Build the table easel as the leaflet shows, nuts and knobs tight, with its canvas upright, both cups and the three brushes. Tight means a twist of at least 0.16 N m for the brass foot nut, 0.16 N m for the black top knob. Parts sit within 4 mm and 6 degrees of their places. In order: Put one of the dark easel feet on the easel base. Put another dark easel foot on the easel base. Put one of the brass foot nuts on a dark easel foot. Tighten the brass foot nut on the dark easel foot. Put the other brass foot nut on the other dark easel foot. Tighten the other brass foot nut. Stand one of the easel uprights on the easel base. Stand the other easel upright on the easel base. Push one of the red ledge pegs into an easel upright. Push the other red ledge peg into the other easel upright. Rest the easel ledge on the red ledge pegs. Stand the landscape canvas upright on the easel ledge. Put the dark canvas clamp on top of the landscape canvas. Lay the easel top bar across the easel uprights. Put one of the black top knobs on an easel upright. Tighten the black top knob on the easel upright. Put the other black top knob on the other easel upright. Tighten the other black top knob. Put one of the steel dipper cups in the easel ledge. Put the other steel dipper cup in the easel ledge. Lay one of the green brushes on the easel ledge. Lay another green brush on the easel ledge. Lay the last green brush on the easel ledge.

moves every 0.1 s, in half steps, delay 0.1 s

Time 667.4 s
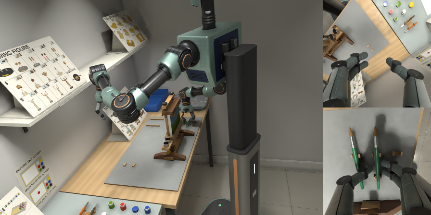C525 R512741681500600501596501470018t500482645i512516647m488518646e570657631 L408644551499600500412499452040t500529645i512471647m488472646e446608485

Rt500505500i500495500
Rt500505500i500495500m500496500
Rt500505500i500495500m500496500
Rt500499500i500499500
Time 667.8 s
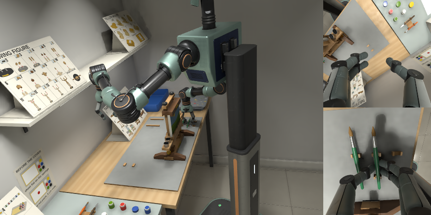C525 R512741681500600501596501470008t500487646i512512647m488514646e570657631 L408644551499600500412499452040t500529645i512471647m488472646e446608485

Rm500496500
Rt500506498i500494498m500498499
Rt500516493i500488495m500492497
Rt500524488i500482492m500487494
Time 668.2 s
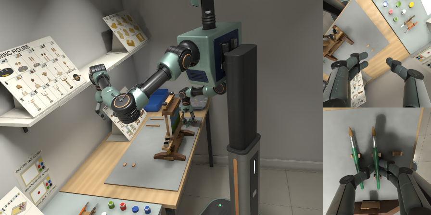C525 R512741681500600501596501470007t500488646i512511647m488512646e570657631 L408644551499600500412499452040t500529645i512471647m488472646e446608485

Rt500524487i500481491m500484492
Rt500522488
hold
hold
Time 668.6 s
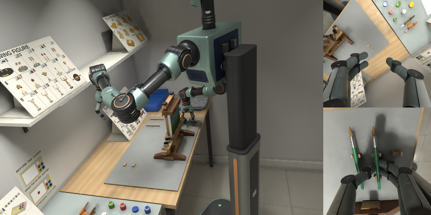C525 R512741681500600501596501470004t500490645i512511647m488511646e570657631 L408644551499600500412499452040t500529645i512471647m488472646e446608485

R504472498499500498500
R504446498500500500500
R500432496505492507500
R500436489509482516500
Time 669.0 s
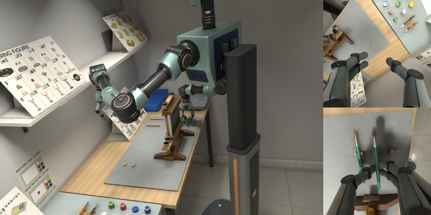C525 R512734681499600502596501471004t500490645i512511647m488511646e571658630 L408644551499600500412499452040t500529645i512471647m488472646e446608485

R500450485513476520500
R499464483514474522500
R497470484515472524500
R496472486515472524500
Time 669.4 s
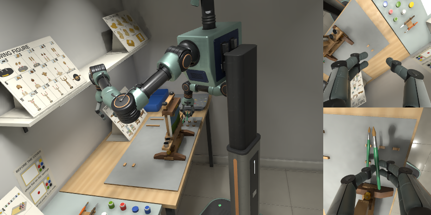C525 R511724678484598509598517489004t500490645i512511647m488511646e579659621 L408644551499600500412499452040t500529645i512471647m488472646e446608485

R498476486515474524500
R498476486515472524500
R500474485515472524500
R500474485515472524500
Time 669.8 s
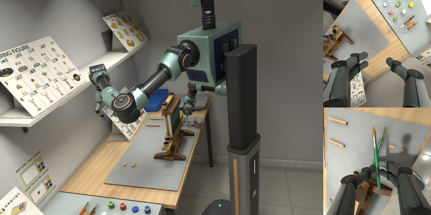C525 R509718674462591515592536514004t500490645i512511647m488511646e591658613 L408644551499600500412499452040t500529645i512471647m488472646e446608485

R498474486515474524500
R498474486515474524500
R498476486515472524500
R498476486515472524500
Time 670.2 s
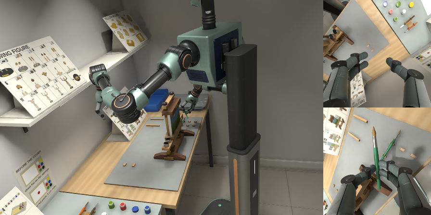C525 R508712671445582515580548536004t500490645i512511647m488511646e601656611 L408644551499600500412499452040t500529645i512471647m488472646e446608485

R499476487516472526500
R499474487516474526500
R499474487515474524500
R498476486515472524500
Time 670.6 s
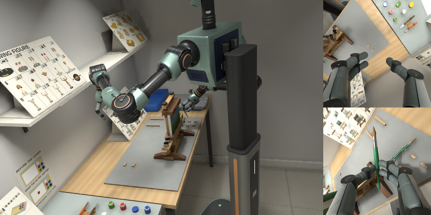C525 R507708669430571512565554554004t500490645i512511647m488511646e608654612 L408644551499600500412499452040t500529645i512471647m488472646e446608485

R496476486515472524500
R497476488515472524500
R497476488515472524500
R499478487515472524500
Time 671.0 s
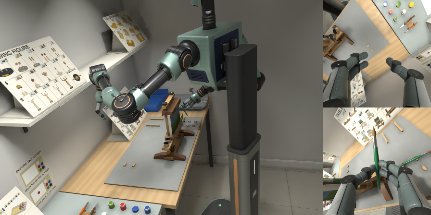C525 R505702665416555502539557573004t500490645i512511647m488511646e615652617 L408644551499600500412499452040t500529645i512471647m488472646e446608485

R496478486515474524500
R496476486515472524500
R496476486515472524500
R495476489515472524500
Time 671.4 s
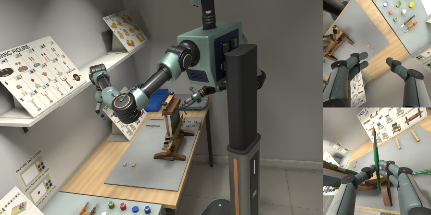C525 R504698663410542491517554583004t500490645i512511647m488511646e617651620 L408644551499600500412499452040t500529645i512471647m488472646e446608485

R494478487515472524500
R496478486515472524500
R496480486515472524500t500521489i500480490
R494480487515472524500
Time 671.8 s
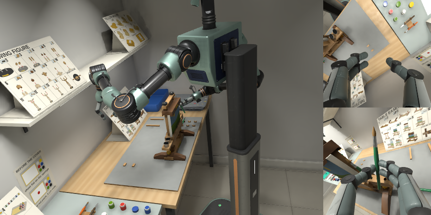C525 R502692659407526475488544589004t500490645i512511647m488511646e615652626 L408644551499600500412499452040t500529645i512471647m488472646e446608485

R494482487515472524500
R495484489515472524500
R494486487515474524500
R494486487515474524500
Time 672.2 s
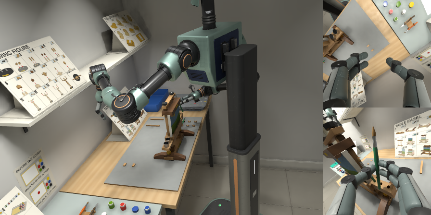C525 R501689656410514459464529588004t500490645i512510647m488511646e609654630 L408644551499600500412499452040t500529645i512471647m488472646e446608485

R494490487515472524500
R493496490514472522500
R493500488514472522500
R493504488514474522500
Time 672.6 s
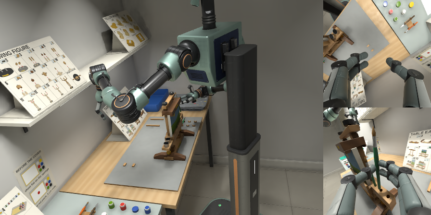C525 R500688654417505444445514582004t500490645i512510647m488511646e602656634 L408644551499600500412499452040t500529645i512471647m488472646e446608485

R496516491512478519500
R497524493510484513500
R500518496505492507500
hold
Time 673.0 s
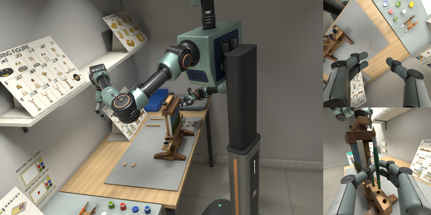C525 R498691652426500433433501574004t500490645i512510647m488511646e591657638 L408644551499600500412499452040t500529645i512471647m488472646e446608485

hold
hold
hold
hold
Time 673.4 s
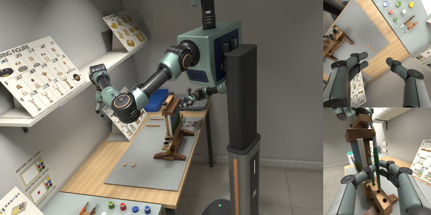C525 R498692652426500433433501574004t500490645i512510647m488511646e591657638 L408644551499600500412499452040t500529645i512471647m488472646e446608485

hold
R502502499
R504506498497500499500
R506508498
R506508499497500499500
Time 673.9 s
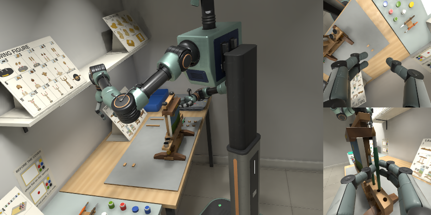C525 R499693652426500433433502574004t500490645i512510647m488511646e590657638 L408644551499600500412499452040t500529645i512471647m488472646e446608485

R504510500
R503510501
R502510499
R502510499
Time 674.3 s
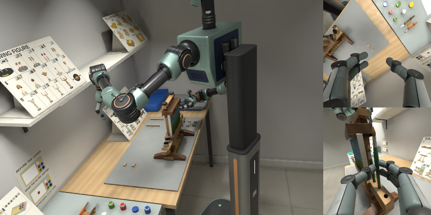C525 R499695652426500433433503574004t500490645i512510647m488511646e589657639 L408644551499600500412499452040t500529645i512471647m488472646e446608485

R502510499
R503510501
R503510501
R502510499
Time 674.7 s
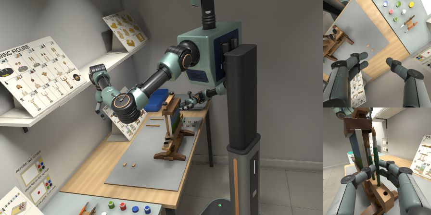C525 R499698652426499433433503574004t500490645i512510647m488511646e588657640 L408644551499600500412499452040t500529645i512471647m488472646e446608485

R502510499
R503512501
R503512501
R502510499
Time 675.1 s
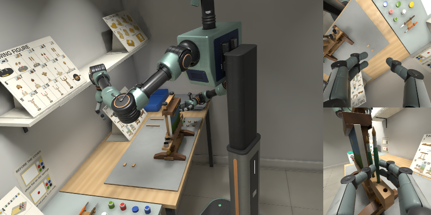C525 R499700652426499433433503574004t500490645i512510647m488511646e586657640 L408644551499600500412499452040t500529645i512471647m488472646e446608485

R504510498
R504506500
R503502501
hold
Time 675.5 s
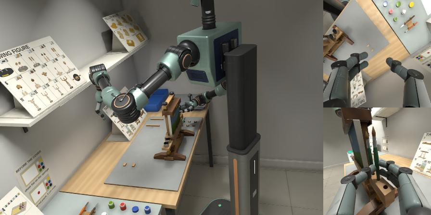C525 R499702652426499433433503574004t500490645i512510647m488511646e584657641 L408644551499600500412499452040t500529645i512471647m488472646e446608485

hold
hold
hold
hold
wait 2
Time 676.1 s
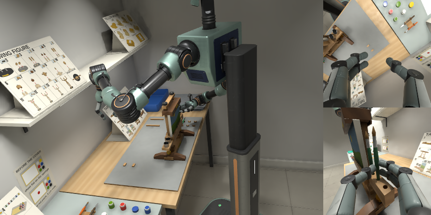C525 R499702652426500433433503574004t500490645i512510647m488511646e584657641 L408644551499600500412499452040t500529645i512471647m488472646e446608485

hold
R498498501
R496500502
R496504502
R498506501
hold
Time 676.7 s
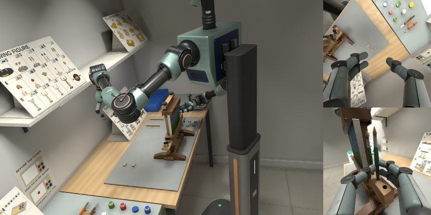C525 R498702652426500433433503574004t500490645i512510647m488511645e583656642 L408644551499600500412499452040t500529645i512471647m488472646e446608485

R503498501
hold
hold
hold
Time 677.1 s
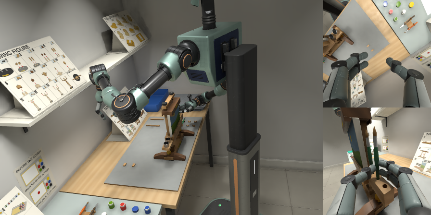C525 R498703652426500433433503574004t500490645i512510647m488511645e583656642 L408644551499600500412499452040t500529645i512471647m488472646e446608485

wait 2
Rt500516492i500485493m500488495
R500498500498500501500t500506498i500495498m500496499
Rt500499500i500501500m500501500
Rt500498500i500502500m500502500
Rt500497500i500503500m500503500
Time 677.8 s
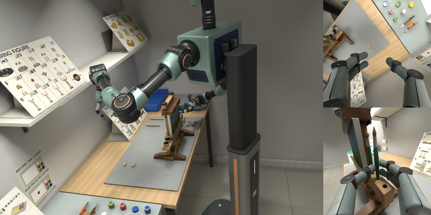C525 R498703652426499433433503574007t500487646i512512647m488512646e582656642 L408644551499600500412499452040t500529645i512471647m488472646e446608485

R502498499t500497499i500504500m500504500
Rt500492500i500508500m500507501
Rt500492500
Rt500495500
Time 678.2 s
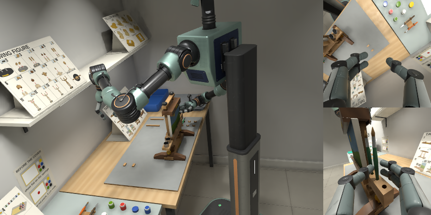C525 R498703652426499433433503574015t500483645i512515647m488515646e582656642 L408644551499600500412499452040t500529645i512471647m488472646e446608485

hold
R507498501
R522498516m500501500
R541500535499500498500t500499500i500501500m500502500
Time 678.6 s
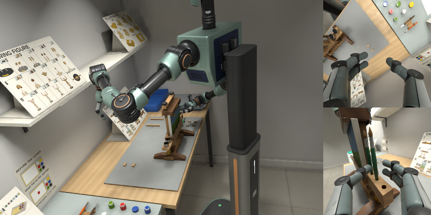C525 R498703652426499433433503574024t500479645i512520647m488519646e583656642 L408644551499600500412499452040t500529645i512471647m488472646e446608485

R547504543497508493500
R542506543492516486500
R529508531488522481500
R513508520486526478500
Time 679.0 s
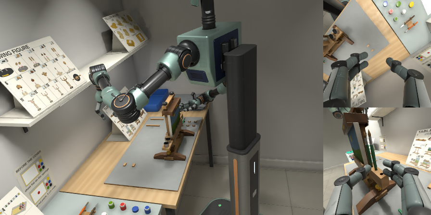C525 R506704660422501437437509577026t500478645i512521647m488521647e589655645 L408644551499600500412499452040t500529645i512471647m488472646e446608485

R506508513485528476500
R502506510486526478500
R501508508486526478500
R499510509485528476500
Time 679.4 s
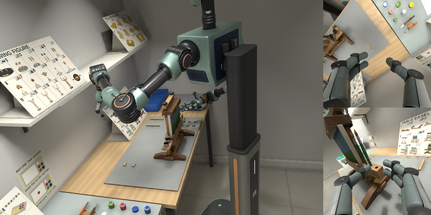C525 R507706664413510452456526586026t500478645i512521647m488521647e598655640 L408644551499600500412499452040t500529645i512471647m488472646e446608485

R500510511485528476500
R502508510486528478500
R501508508486528478500
R499508507485528476500
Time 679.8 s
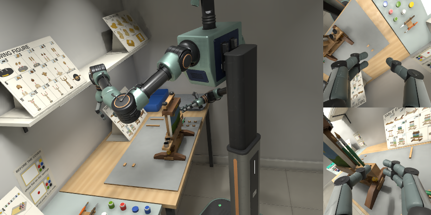C525 R507709667407523470482543589026t500478645i512521647m488521647e607654633 L408644551499600500412499452040t500529645i512471647m488472646e446608485

R497508508485528476500
R498506510486528478500
R499508509486526478500
R499508509485526476500
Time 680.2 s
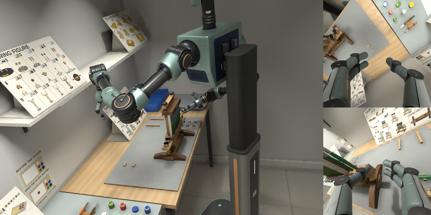C525 R506711669408535484505552585026t500478645i512521647m488521647e610654629 L408644551499600500412499452040t500529645i512471647m488472646e446608485

R498508510485526476500
R498508510483528477500
R498508510483528477500
R498506510485528476500
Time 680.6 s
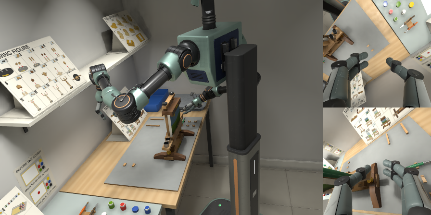C525 R505713672414551498534559574026t500478645i512521647m488521647e611654623 L408644551499600500412499452040t500529645i512471647m488472646e446608485

R498506510486526478500
R498508510485526476500
R498508512485528476500
R498508512485528476500
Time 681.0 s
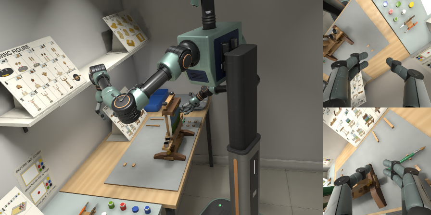C525 R505715674423564507554558561026t500478645i512521647m488521647e607655620 L408644551499600500412499452040t500529645i512471647m488472646e446608485

R498508510485528476500
R496508511485526476500
R498510512485526476500
R497508512485528476500
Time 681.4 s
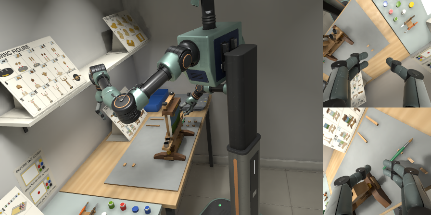C525 R504717676438577513574552542026t500478645i512521647m488521647e600657618 L408644551499600500412499452040t500529645i512471647m488472646e446608485

R496508511485528476500
R497508512485526476500
R498510512485526476500
R497508512485528476500
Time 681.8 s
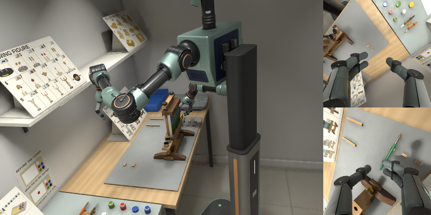C525 R503720679455588515589542521026t500478645i512521647m488521647e589659618 L408644551499600500412499452040t500529645i512471647m488472646e446608485

R497510512485528476500
R497510512485526476500
R497510512485526476500
R497508512485526476500
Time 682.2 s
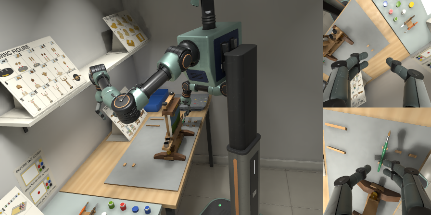C525 R503722681474596512596526498026t500478645i512521647m488521647e578659622 L408644551499600500412499452040t500529645i512471647m488472646e446608485

R497510512485526476500
R497512512486526478500
R498520512489522481500
R501522506492516486500
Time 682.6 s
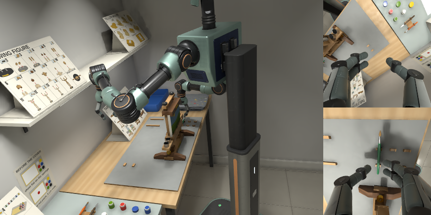C525 R502725684493600504597508477026t500478645i512521647m488521647e566657630 L408644551499600500412499452040t500529645i512471647m488472646e446608485

R502514504494508492500
hold
R503500501500500500500
hold
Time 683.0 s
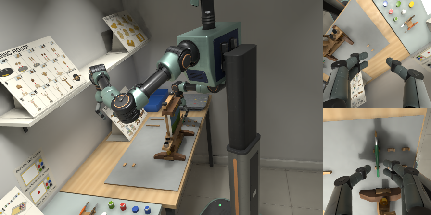C525 R501728685500600500595500470026t500478645i512521647m488521647e561655634 L408644551499600500412499452040t500529645i512471647m488472646e446608485

hold
hold
hold
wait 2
R504518498
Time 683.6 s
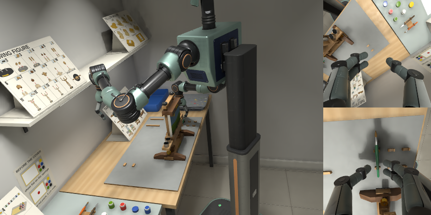C525 R501729685500600500595500470026t500478645i512521647m488521647e561655634 L408644551499600500412499452040t500529645i512471647m488472646e446608485

R504538500
R504546500
R503544501
R503536501
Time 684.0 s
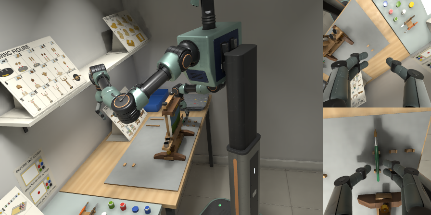C525 R502735685500600500595500470026t500478645i512521647m488521647e560655636 L408644551499600500412499452040t500529645i512471647m488472646e446608485

R503524501
R504512498
hold
hold
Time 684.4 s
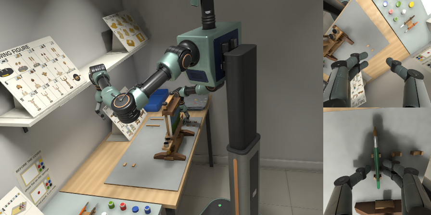C525 R502741685500600500595500470026t500478645i512521647m488521647e559654637 L408644551499600500412499452040t500529645i512471647m488472646e446608485

Rt500504500i500495500m500496500
Rt500505500i500494500m500495500
hold
Rt500505500i500494500m500495500
